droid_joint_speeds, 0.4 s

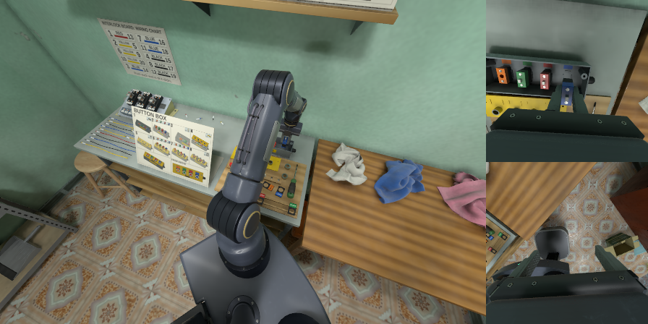R joints 3 2 15 97 -20 86 14, 375 -240 1176, 0 0 -100, 0 -100 0, 110. L joints 25 46 -10 72 -13 52 15, 507 480 871, 0 0 -100, 64 -77 0, 19. Torso joints 555. Base. Head 60 55. Camera 9 63 1557, 29 49 -82, 86 -50 0

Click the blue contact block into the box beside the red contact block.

[0.00, 0.00, 0.00, 0.00, 0.00, 0.00, 0.00, 0.00, 0.04, 0.14, 0.00, 0.01, 0.00, -0.15, 0.00, 1.00, 0.000, 0.000, 0.000, 0.000, 0.00, 0.00]
